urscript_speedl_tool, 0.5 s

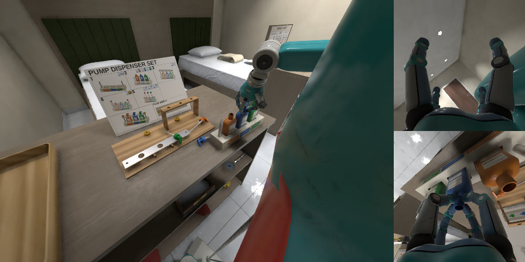R 199 295 482, -1 96 26, -78 -17 61, 16, tips 0 -15 122, 14 0 122, 0 15 122, -15 0 122. L -185 -280 -72, 81 -57 -12, -3 17 -98, 126, tips 0 73 123, 73 0 123, 0 -73 123, -73 0 123. Base. Head -52 41. Camera 1212, 0 66 75, 100 0 0

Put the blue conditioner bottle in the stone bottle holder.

speedl(in_tool([0.002, 0.000, 0.012, 0.00, 0.00, 0.00]), a=5) # right
rq_move(254) # right
set_thumb([0.000, 0.003, -0.003]) # right
set_index([-0.005, 0.000, -0.002]) # right
set_middle([-0.002, -0.004, -0.001]) # right
set_ring([0.006, 0.000, -0.002]) # right
speedl(in_tool([0.000, 0.000, 0.000, 0.00, 0.00, 0.00]), a=5) # left
rq_move(0) # left
set_thumb([0.000, 0.000, 0.000]) # left
set_index([0.000, 0.000, 0.000]) # left
set_middle([0.000, 0.000, 0.000]) # left
set_ring([0.000, 0.000, 0.000]) # left
set_base([0.000, 0.000, 0.000])
set_head([0.00, 0.00])
